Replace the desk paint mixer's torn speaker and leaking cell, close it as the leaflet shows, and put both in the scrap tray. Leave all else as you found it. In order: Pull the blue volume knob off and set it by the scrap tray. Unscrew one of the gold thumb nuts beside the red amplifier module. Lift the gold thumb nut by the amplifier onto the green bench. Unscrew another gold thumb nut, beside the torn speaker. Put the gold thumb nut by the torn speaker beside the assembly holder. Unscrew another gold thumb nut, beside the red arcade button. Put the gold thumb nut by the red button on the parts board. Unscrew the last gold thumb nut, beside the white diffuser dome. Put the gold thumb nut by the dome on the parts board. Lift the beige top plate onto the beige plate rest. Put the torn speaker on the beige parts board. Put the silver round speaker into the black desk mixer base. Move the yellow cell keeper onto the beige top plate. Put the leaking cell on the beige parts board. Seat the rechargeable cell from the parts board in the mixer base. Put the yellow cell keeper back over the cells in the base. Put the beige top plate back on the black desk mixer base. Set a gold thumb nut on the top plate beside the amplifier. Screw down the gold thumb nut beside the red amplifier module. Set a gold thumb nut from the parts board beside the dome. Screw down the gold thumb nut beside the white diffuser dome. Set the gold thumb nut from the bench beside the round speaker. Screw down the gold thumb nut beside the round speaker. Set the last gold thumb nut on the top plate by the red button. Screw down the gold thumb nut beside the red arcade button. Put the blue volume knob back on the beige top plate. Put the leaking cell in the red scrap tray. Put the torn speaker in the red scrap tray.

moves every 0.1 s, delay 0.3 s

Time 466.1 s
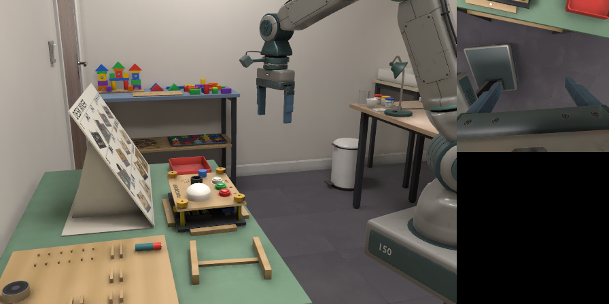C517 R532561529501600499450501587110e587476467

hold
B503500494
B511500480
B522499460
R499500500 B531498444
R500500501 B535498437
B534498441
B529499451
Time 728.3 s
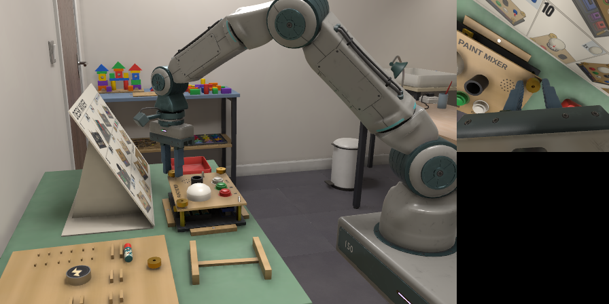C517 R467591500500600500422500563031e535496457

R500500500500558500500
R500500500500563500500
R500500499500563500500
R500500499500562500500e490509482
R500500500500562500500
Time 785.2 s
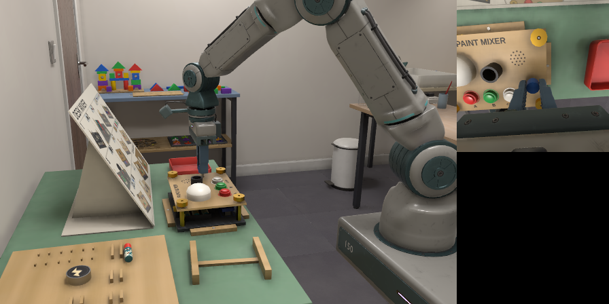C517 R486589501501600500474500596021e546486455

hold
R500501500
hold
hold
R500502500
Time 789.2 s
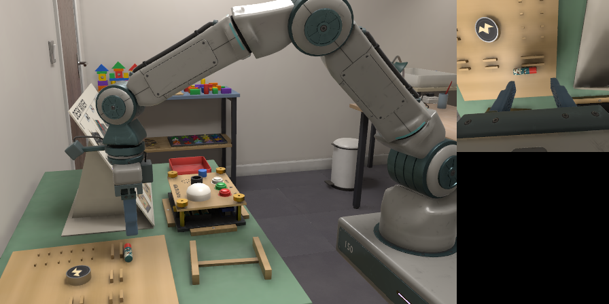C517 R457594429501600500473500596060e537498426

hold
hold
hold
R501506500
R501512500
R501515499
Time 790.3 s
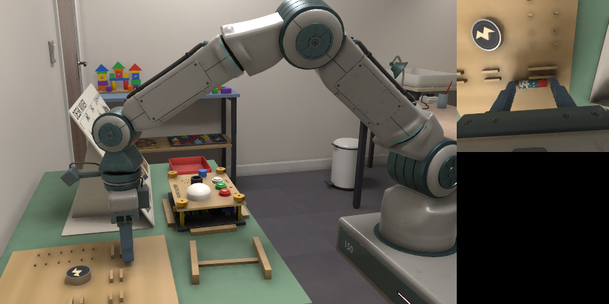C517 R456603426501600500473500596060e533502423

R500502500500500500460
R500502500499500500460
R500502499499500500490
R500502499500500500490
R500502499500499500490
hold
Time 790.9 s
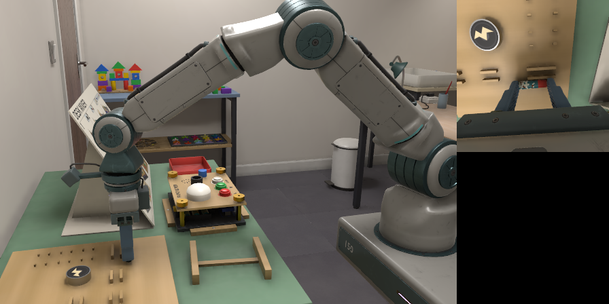C517 R456603427500600500473500596049e533502423

hold
hold
hold
R500492500
R501482502499501499500
R506475513500504500500
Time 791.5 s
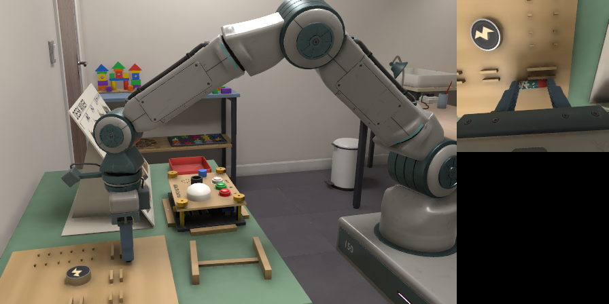C517 R456603427500600500472500596049e533502423

R512475527500507500500
R515476544500510500500
R515477557500513499500e511484519
R515481565500514499500e508488521
R514485566500514500500e505491523
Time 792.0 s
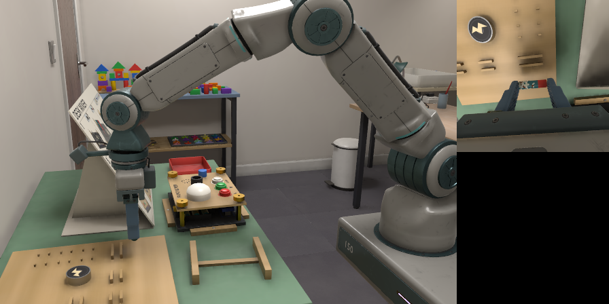C517 R459594434500600500479500598049e537497426

R512488568500514500500e502494524
R511490569500514500500
R510492569501514499500
R510493569501514500500
R509495569500514500500
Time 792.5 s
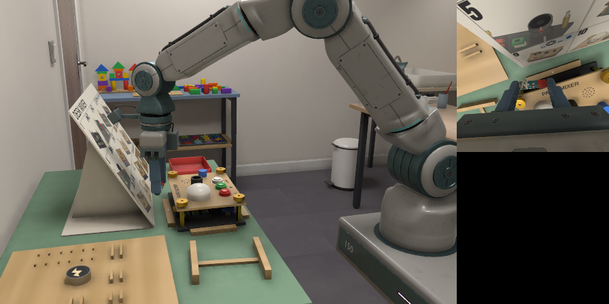C517 R465586464500600499502501600049e541491438

R509496569500514500500
R508498569500514500500
R507499569501514500500
R505502569501514500500e484522535
R504505569501513500500e483527538
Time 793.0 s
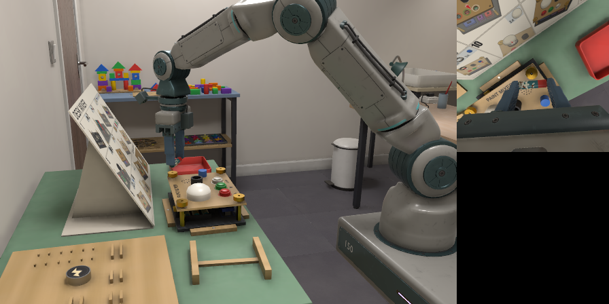C517 R469582503501600499529500596049e536494453

R502510567500513500500
R500513563500513500500
R496518548500511500500
R493520530501508501500
R495514513501504501500
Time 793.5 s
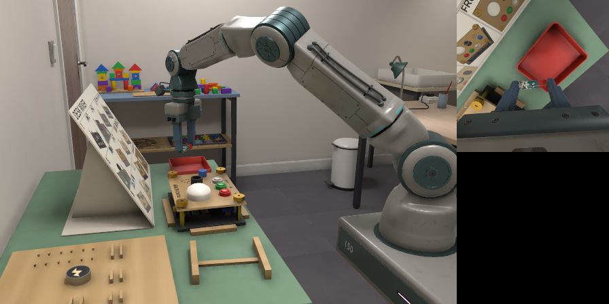C517 R471585539502600499551500586049e528506472

R498505504
hold
hold
hold
hold
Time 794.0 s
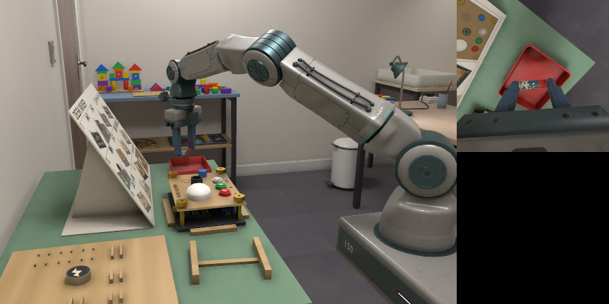C517 R469591550501600500560500580049e525517484

R499511501
R497523502
R498529502
R499525501
R500517500
R500511500
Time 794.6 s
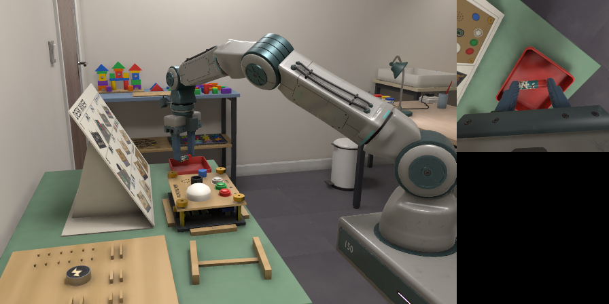C517 R468597551501600499559500580049e524519485

hold
R500501500500500500510
R500501500500500500507
hold
hold
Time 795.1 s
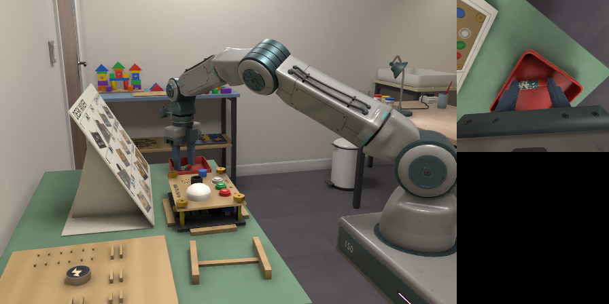C517 R468604551501600500559500580049e522522486

hold
hold
R500490500
R501481498
R504475490500498500500
R507476479500496500500
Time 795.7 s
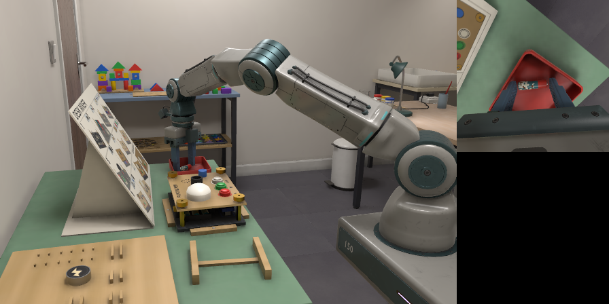C517 R468604551501600500560500580056e522522486

R507476461500493500500e508467466
R506477446500490500496e511463456
R501481436500488500500
R498485434500488500500
R494489432499489499500
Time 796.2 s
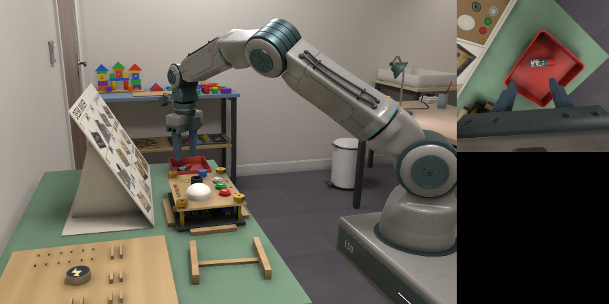C517 R471592539500600500553500585055e526512478

R492490431499489499500
R491492432500488499500
R490494432500488500500
R488496432500489500500e509492468
R487498432499489500500e507496469
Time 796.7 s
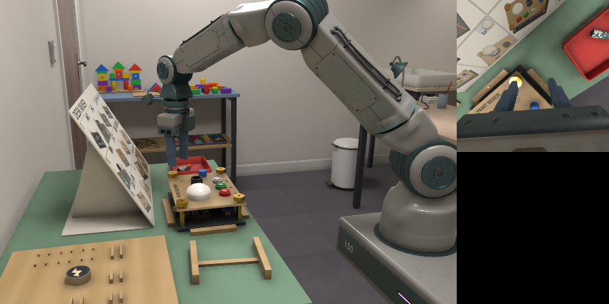C517 R469585504501600500535500594052e534497456

R486499432499489500500
R486500433500488500500
R484501433500488500500
R483503433500488500500
R481504434499489500500
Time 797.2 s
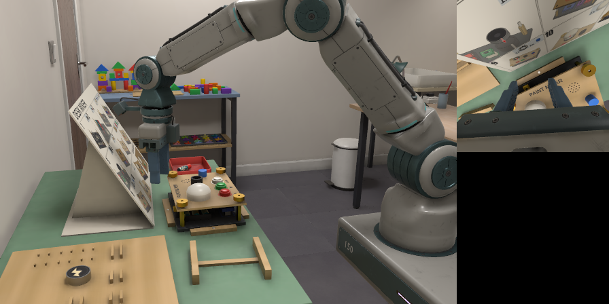C517 R464583473501600500517500599052e539492440

R480505434499489500500
R479509435500489500500
R477511436500488500500
R474516440500488500500
R472520447499489500500
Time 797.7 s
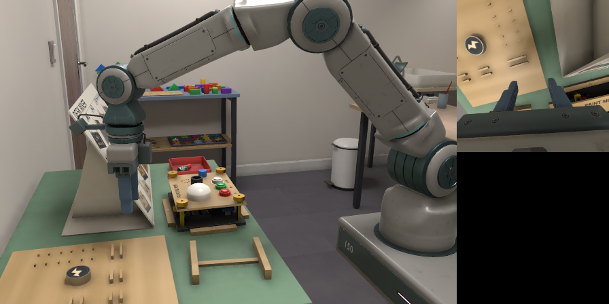C517 R454585435501600500494500600052e537496428

R474523463499491500500
R478521480499494501500
R487514493500497501500
hold
hold
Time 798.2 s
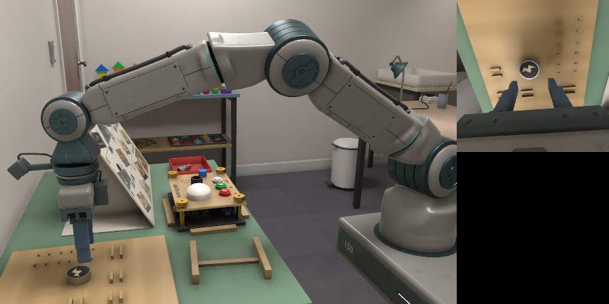C517 R442595409501600500475500597052e527512418

hold
hold
hold
R500505500
R500511499e499505495
R500515499
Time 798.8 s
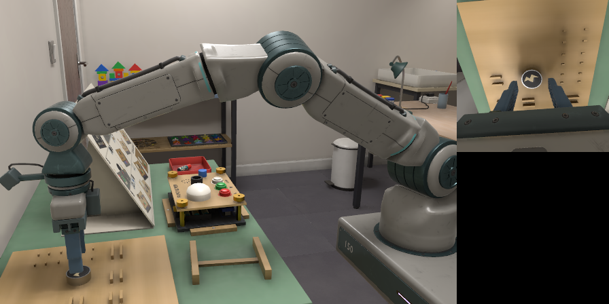C517 R440597408501600500474500596052e524517418

R500514499
R500508500
hold
hold
R500500500500500500460
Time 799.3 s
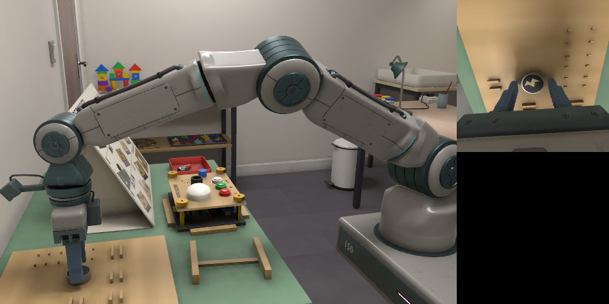C517 R440602407501600500474500596052e523519416

R500500500500500500460
R500500500500500500460
hold
hold
hold
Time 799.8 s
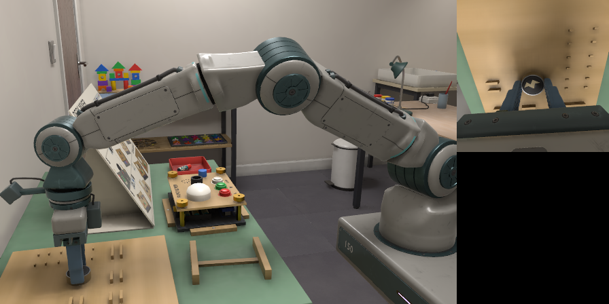C517 R440603407501600500474500596038e523519416

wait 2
R500491501
R501481502
R506470509500503500500
R511466518500506500500
R517463532500509500500
R521465545500511500500
R522472555500511499500
R522480559500511499500
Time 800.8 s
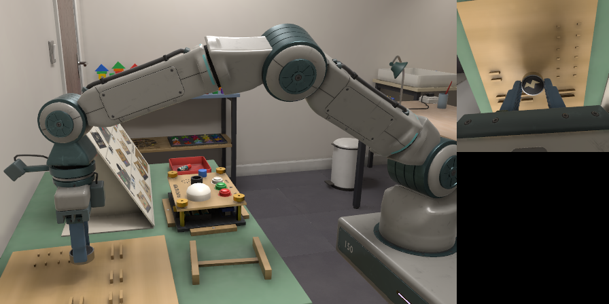C517 R442592411500600500478500597038e527512418

R521487561500511499500
R521490562500512500500e512483519
R520494563500512500500
R520498563500511500500
R519500564501511499500
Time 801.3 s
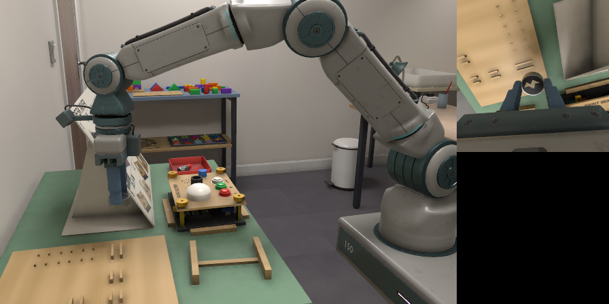C517 R452579438501600500497500600038e536497429

R518502563501511499500
R518504563500511500500
R518505564500511500500
R517506564500512500500
R516508563501512500500
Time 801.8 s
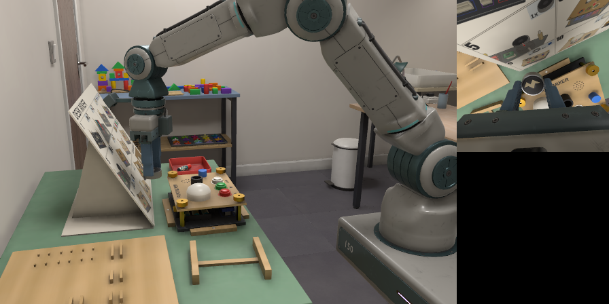C517 R462578471501600500518500598038e539492440

R516509563501511500500e489510525
R516509563500511500500e488513527
R514511563500511500500
R513513563501511500500
R512514562501511500500
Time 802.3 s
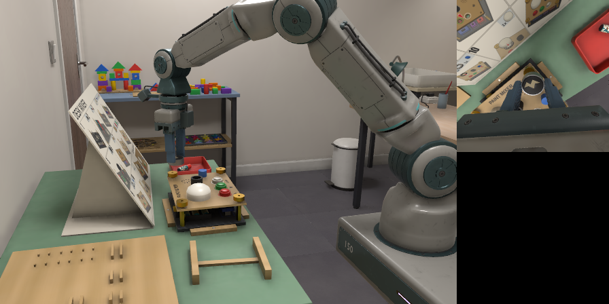C517 R470582504501600500537500593038e536494454

R509515558500511500500
R504514547500509500500
R498512533501506500500
R497506516
R499502505
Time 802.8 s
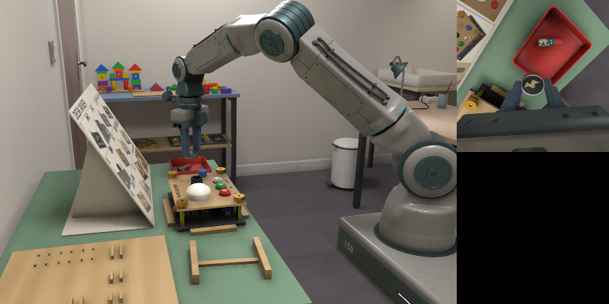C517 R476589536501600499555500583038e529505472

R500500500500500501500
hold
R500501500
R502509498
R503519497
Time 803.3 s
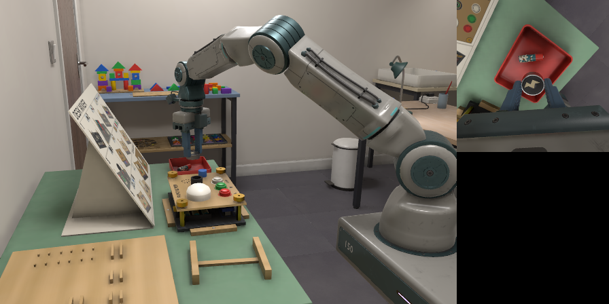C517 R475592545501600500560500580038e527510478

R502524497
R500523499
R500517500
R500510500
R500504500
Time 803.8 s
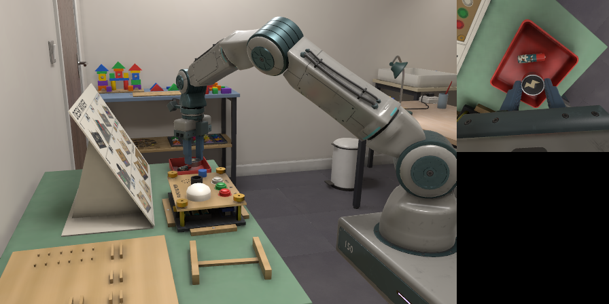C517 R476598544501600500560500580038e526511478

R500501500500500500510
R500500500
hold
hold
hold
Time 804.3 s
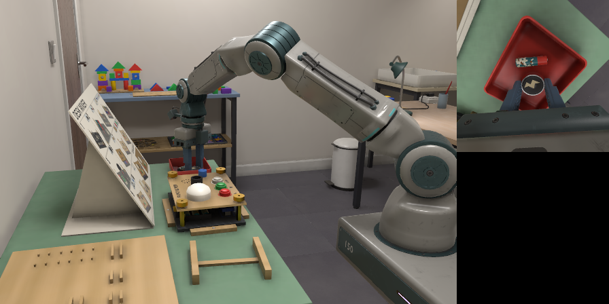C517 R476603544501600500560500580043e525513479

hold
R500491500
R501483499
R504478497e504489492
R509477493
R517471486
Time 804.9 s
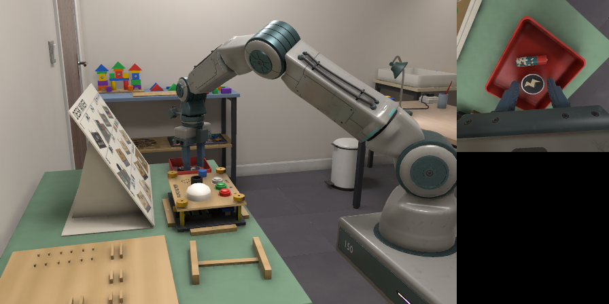C517 R476601544501600500560500580048e525513479

R526465480
R530463477
R529466477500500500532
R524474480
R518481485
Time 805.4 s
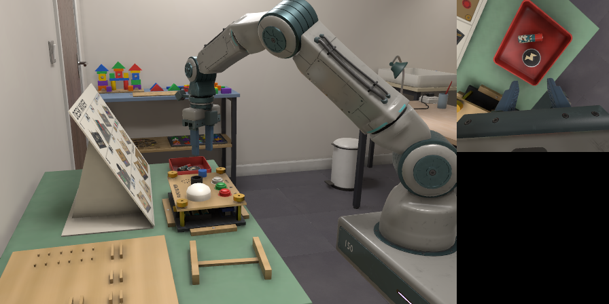C517 R484586538500600500560500580048e532501472

R510491493
R504497498
hold
hold
hold
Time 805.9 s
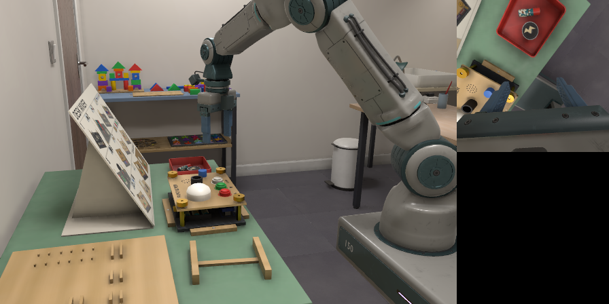C517 R494576530500600500560500580080e543489463

hold
hold
hold
hold
hold
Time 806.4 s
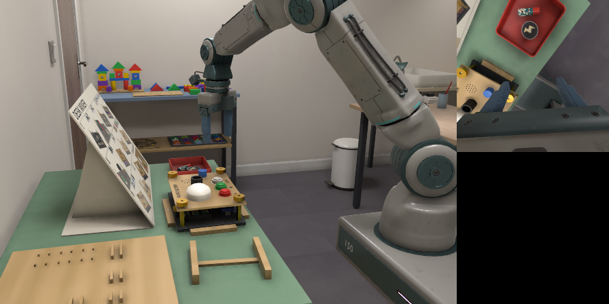C517 R494576530500600500560500580080e543489463

hold
hold
hold
hold
hold
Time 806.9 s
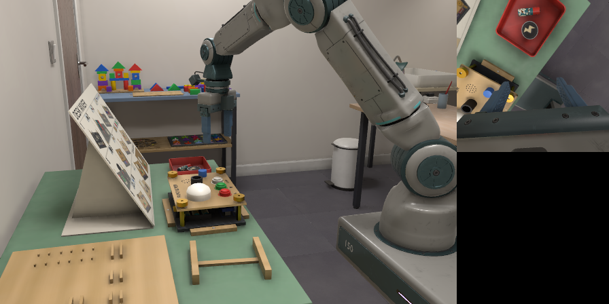C517 R494576530500600500560500580080e543489464

done
